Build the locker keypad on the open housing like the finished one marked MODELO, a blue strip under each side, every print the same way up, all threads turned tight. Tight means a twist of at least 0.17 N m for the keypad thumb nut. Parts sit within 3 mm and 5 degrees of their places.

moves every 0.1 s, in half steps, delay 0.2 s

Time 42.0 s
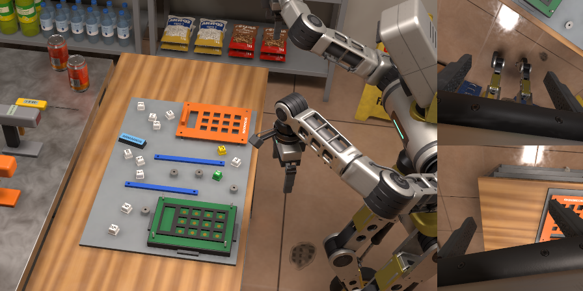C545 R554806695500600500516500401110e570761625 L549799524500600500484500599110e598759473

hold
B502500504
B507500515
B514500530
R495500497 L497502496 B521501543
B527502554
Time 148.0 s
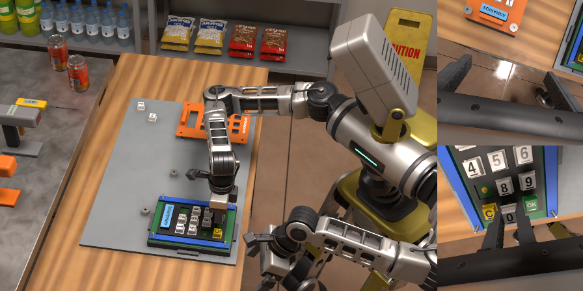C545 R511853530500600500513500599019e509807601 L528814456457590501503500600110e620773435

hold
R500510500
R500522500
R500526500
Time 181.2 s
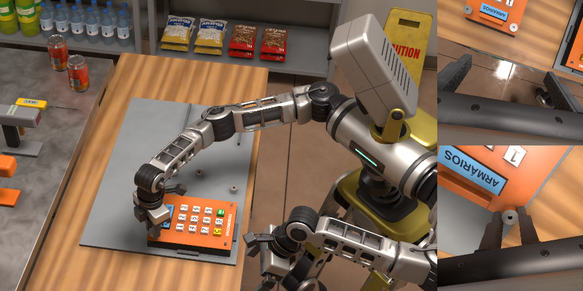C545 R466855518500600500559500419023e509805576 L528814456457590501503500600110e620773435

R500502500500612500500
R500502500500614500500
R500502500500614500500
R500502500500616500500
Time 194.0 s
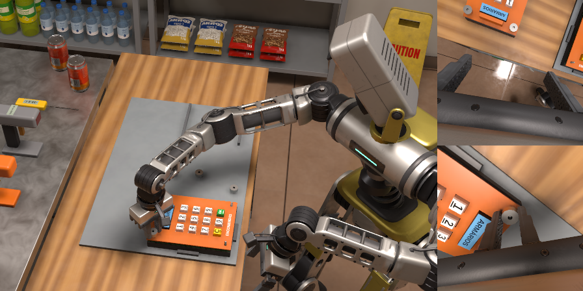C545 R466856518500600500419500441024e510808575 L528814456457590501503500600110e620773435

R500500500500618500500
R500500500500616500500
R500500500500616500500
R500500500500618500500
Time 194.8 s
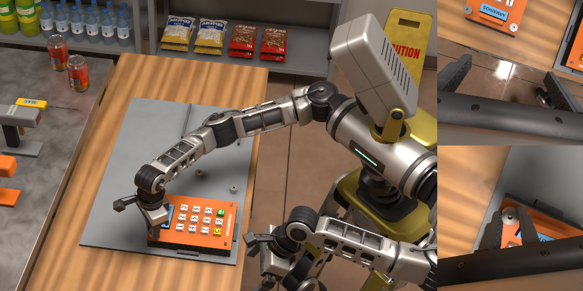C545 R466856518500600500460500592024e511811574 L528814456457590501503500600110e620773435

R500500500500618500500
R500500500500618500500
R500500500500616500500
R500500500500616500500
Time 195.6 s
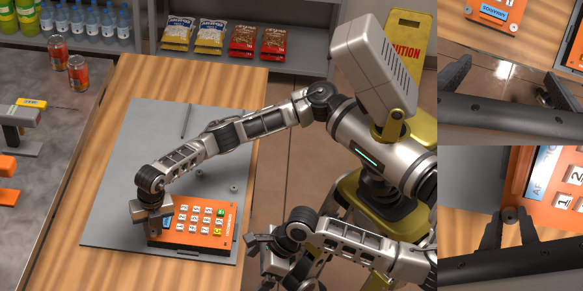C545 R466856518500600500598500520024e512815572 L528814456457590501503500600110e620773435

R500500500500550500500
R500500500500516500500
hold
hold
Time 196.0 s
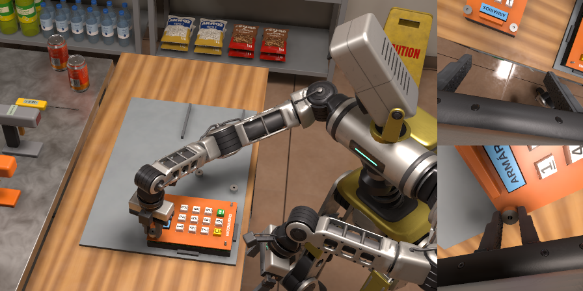C545 R466856518500600500592500460024e513817570 L528814456457590501503500600110e620773435

R500500500500490500510
R500500500500474500507
R500500500500438500500
R500500500500402500500
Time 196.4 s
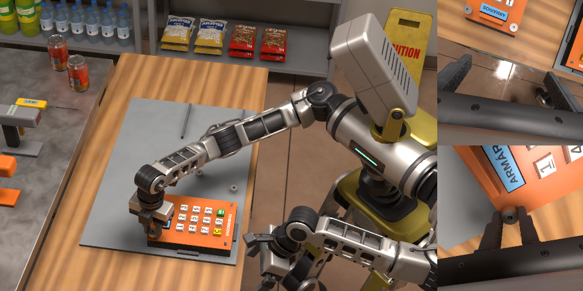C545 R466856518500600500592500462031e513817570 L528814456457590501503500600110e620773435

R500500500500386500500
R500500500500384500500
R500498500500384500500
R500500500499382498500
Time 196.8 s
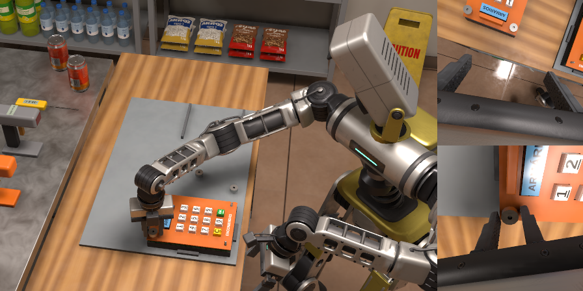C545 R466856518500600500597500526031e512815572 L528814456457590501503500600110e620773435

R500500500499382498500
R500500500500384500500e499496502
R500500500498384501500
R500500500498382501500
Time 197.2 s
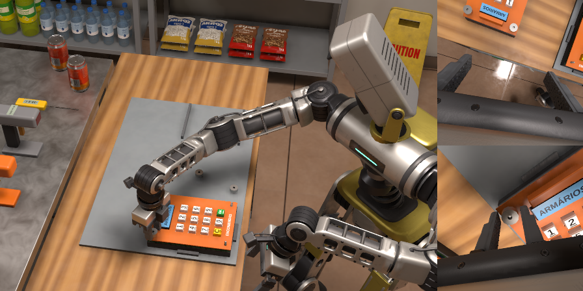C545 R466856518501600500541500591031e511812573 L528814456457590501503500600110e620773435

R498500501500384500500
R499500498500384500500
R499500498500384500500
R500500500500382500500
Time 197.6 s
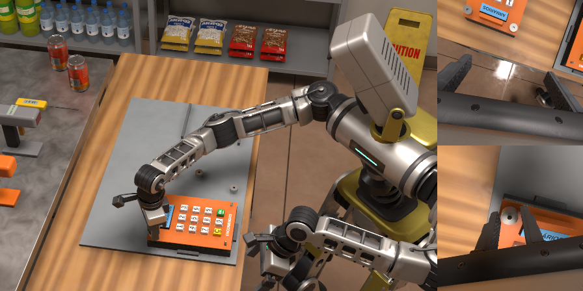C545 R466856518500600500455500589031e511811574 L528814456457590501503500600110e620773435

R501498502500382500500
R500498500498384501500
R500500500498384501500
R500500500500384500500
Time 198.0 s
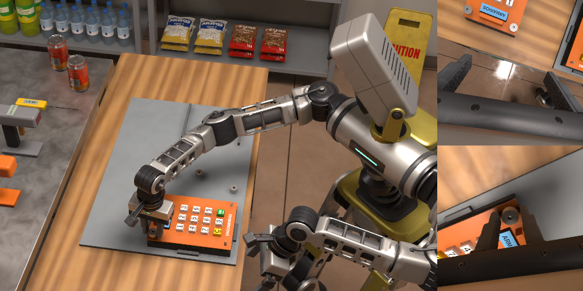C545 R466856518500600500402500520031e510808575 L528814456457590501503500600110e620773435

R500500500500384500500e498496499
R500500500500382500500
R500500500500382500500
R500500500500384500500
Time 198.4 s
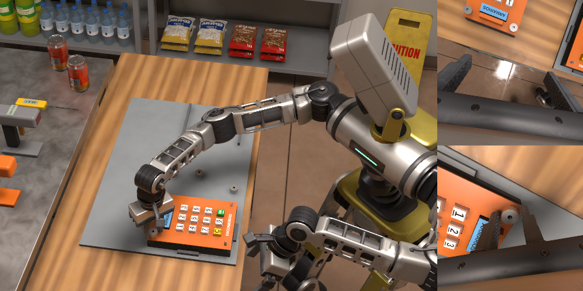C545 R466856518500600500422500437031e509807576 L528814456457590501502500600110e620773435

R500500500500384500500
R500500500500386500500
R500500500500398500500
R500500500500416500486
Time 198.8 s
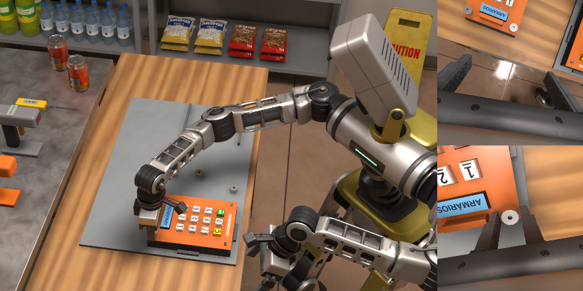C545 R466856518500600500501500400031e509806576 L528814456457590501503500600110e620773435

R500500500500460500500
R500500500500508500500
R500500500500560500500
R500500500500600500500e504514499
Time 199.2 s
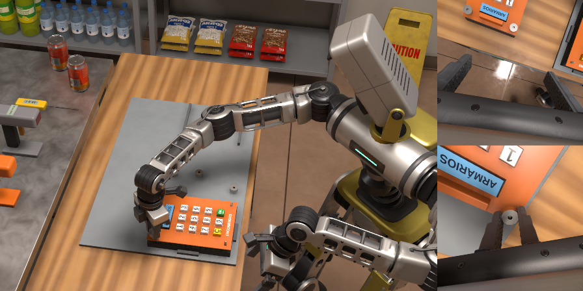C545 R466856518500600500555500417023e509805576 L528814456457590501503500600110e620773435

R500500500500614500500
R500500500500616500500
R500500500500616500500
R500500500500618500500
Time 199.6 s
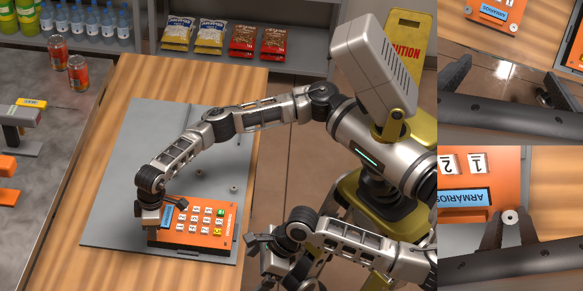C545 R466856518500600500495500400023e509807576 L528814456457590501503500600110e620773435

R500500500500618500500
R500500500500616500500
R500500500500616500500
R500500500500616500500
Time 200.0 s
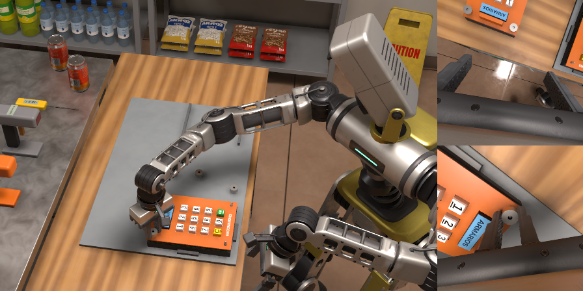C545 R466856518500600500419500441023e510808576 L528814456457590501503500600110e620773435

R500500500500618500500
R500500500499618498500
R500500500499616498500
R500500500500616500500e505514494
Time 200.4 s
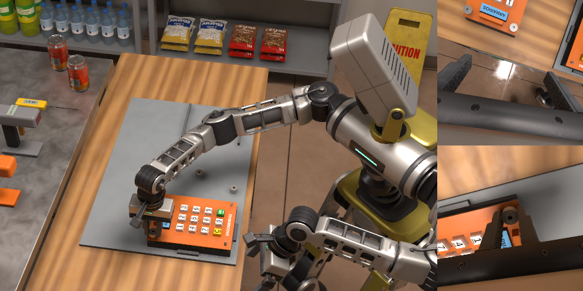C545 R466856518500600500403500526023e510809575 L528814456457590501503500600110e620773435

R500500500500618500500
R500500500500618500500
R500500500500616500500
R500500500500616500500
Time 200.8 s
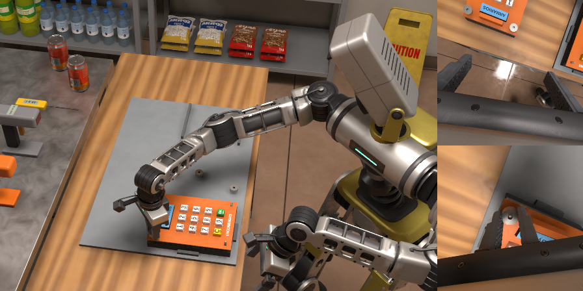C545 R466856518500600500460500592023e511811574 L528814456457590501503500600110e620773435

R500500500500616500500
R500500500500618500500
R500500500500618500500
R500500500500616500500
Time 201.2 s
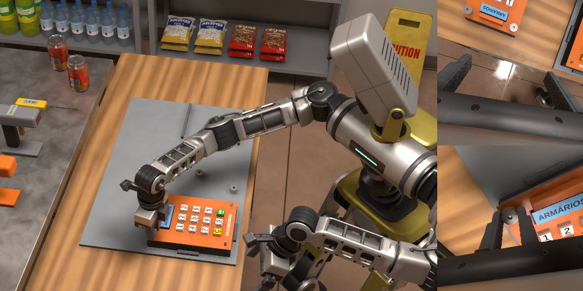C545 R466856518500600500546500589023e511813573 L528814456457590501503500600110e620773435

R500500500500616500500
R500500500499614498500e507514488
R500500500499604498500
R500500500500586500500
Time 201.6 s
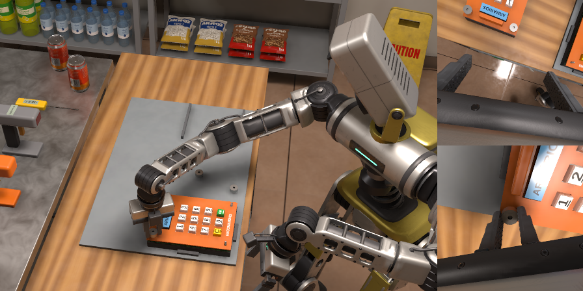C545 R466856518500600500598500520023e512815572 L528814456457590501503500600110e620773435

R500500500500550500500
hold
hold
hold
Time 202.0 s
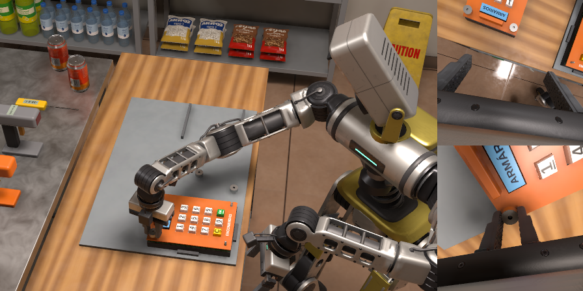C545 R466856518500600500592500460023e513817571 L528814456457590501503500600110e620773435

R500500500500490500510
R500500500500474500508
R500500500500438500500
R500500500500404500500
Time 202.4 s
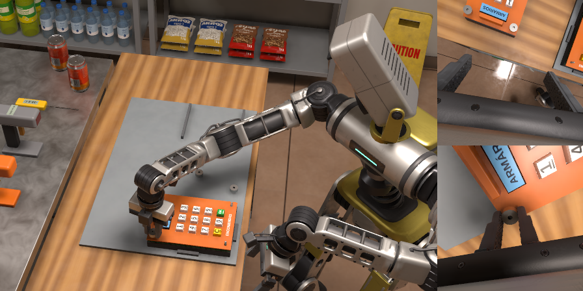C545 R466856518500600500592500462029e513817571 L528814456457590501503500600110e620773435

R500500500500390500500
R500500500500388500500
R500500500500386500500
R500500500500386500500
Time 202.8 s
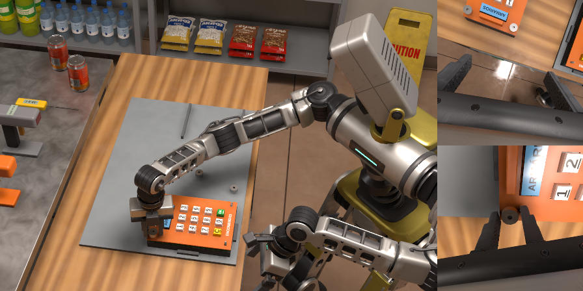C545 R466856518500600500597500524031e512815572 L528814456457590501503500600110e620773435

R500498500500386500500
R500498500500386500500
R500500500500386500500
R500500500500386500500e499498502
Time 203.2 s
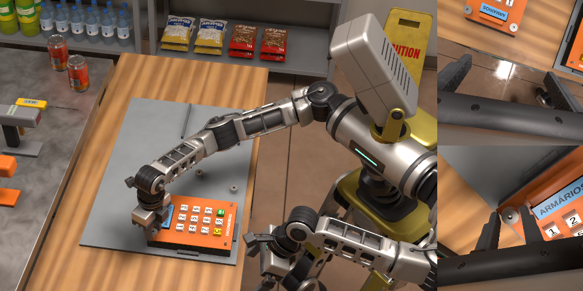C545 R466856518500600500544500590031e511812573 L528814456457590501503500600110e620773435

R500500500500386500500
R500502500499386498500
R500500500500388500500
R500500500498388501500
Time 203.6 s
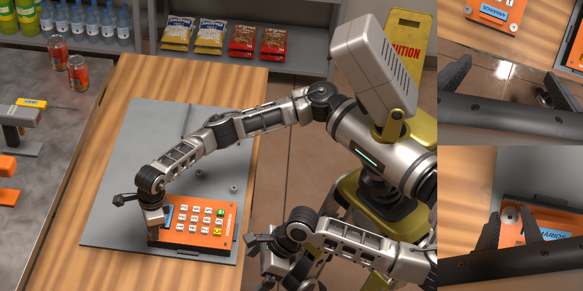C545 R466856518500600500460499592031e511811574 L528814456457590501503500600110e620773435

R500498500498386501500
R500500500500386500500
R499500498500386500500
R500500500500388500500
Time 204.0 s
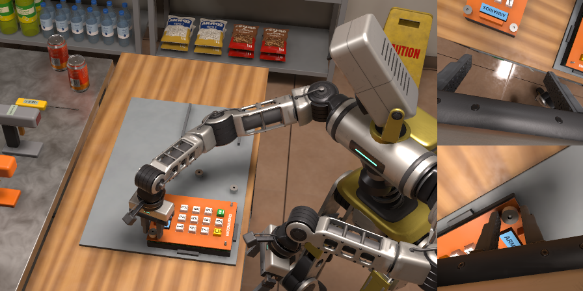C545 R466856518500600500404500529031e510809575 L528814456457590501503500600110e620773435

R500500500500400500500
R500500500500418500482
R500500500500462500500
R500500500500508500500
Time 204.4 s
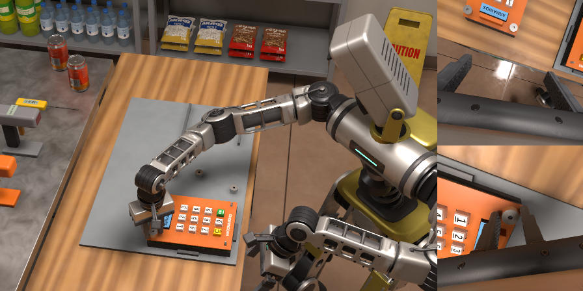C545 R466856518500600500414500449031e509807576 L528814456457590501503500600110e620773435

R500500500500558500500
R500500500500594500500e503512495
R500500500500608500500
R500500500500612500500
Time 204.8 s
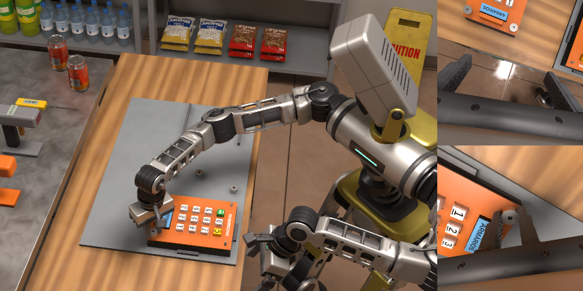C545 R466856518500600500413500451024e509807576 L528814456457590501503500600110e620773435

R500500500500612500500
R500500500500612500500
R500500500500612500500
R500500500500612500500
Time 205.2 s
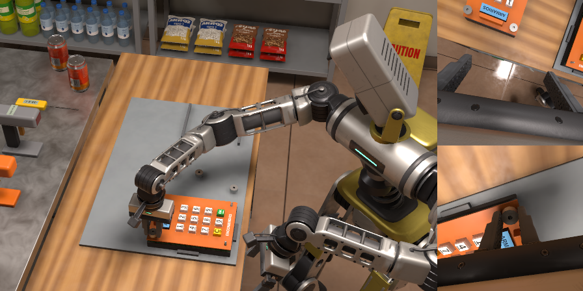C545 R466856518500600500405500532024e510809575 L528814456457590501503500600110e620773435

R500500500500612500500
R500500500500612500500
R500500500500612500500
R500500500500612500500e506514492
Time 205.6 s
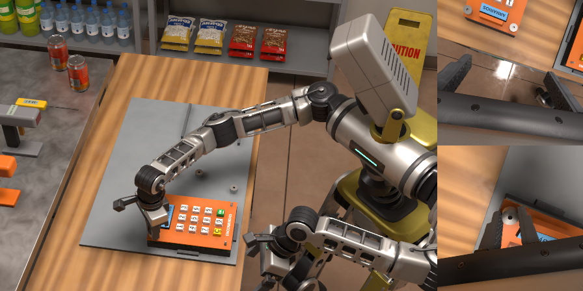C545 R466856518500600500462500592024e510811574 L528814456457590501503500600110e620773435

R500500500500612500500
R500500500500612500500
R500500500500612500500
R500500500500610500500
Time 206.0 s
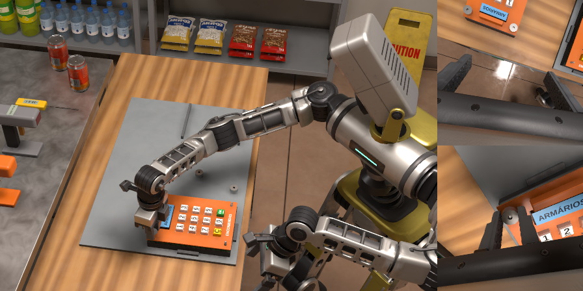C545 R466856518500600500545500590024e511813573 L528814456457590501503500600110e620773435

R500500500500600500500
R501500498500582500500
R499500498500548500500
R500500500500518500500
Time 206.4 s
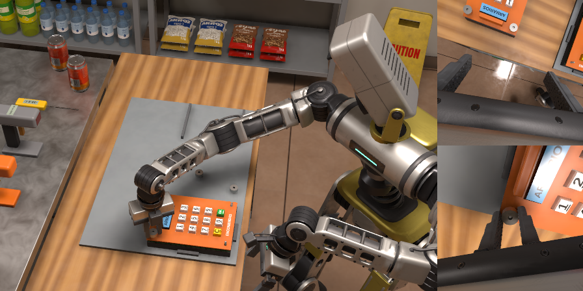C545 R466856518500600500596500530024e512815572 L528814456457590501503500600110e620773435

hold
hold
R501500502500518500500
R501500502500532500500
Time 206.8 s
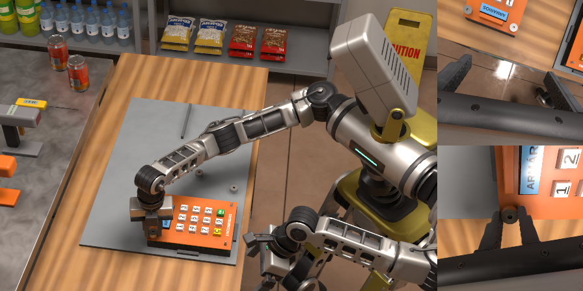C545 R466856518500600500600500508024e512815572 L528814456457590501503500600110e620773435

R500500500500532500500
R500500500500526500500
R500500500500516500500
hold
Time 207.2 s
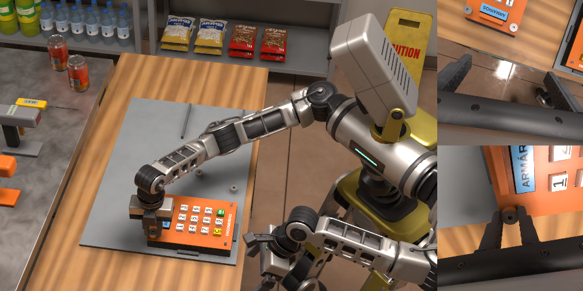C545 R466856518500600500600500491024e513816572 L528814456457590501503500600110e620773435

hold
R500500500500500500510
R500500500500500500508
hold
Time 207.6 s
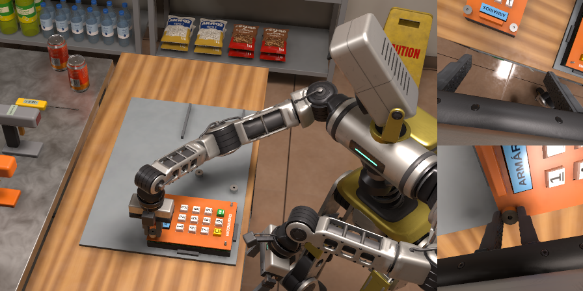C545 R466856518500600500599500483023e513816571 L528814456457590501503500600110e620773435

hold
R500500500500502500480
R500500500500512500500
R500500500500524500500
R499500498500526500500
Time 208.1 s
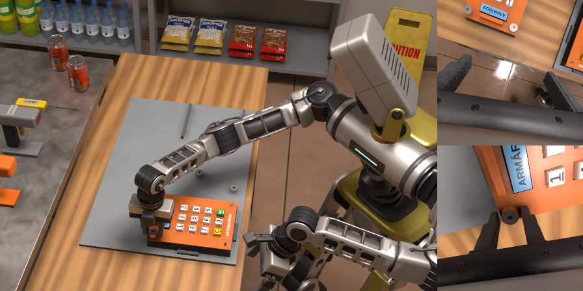C545 R466856518500600500598500483023e513816571 L528814456457590501503500600110e620773435

R500500500500522500500
R500500500500514500500
hold
hold
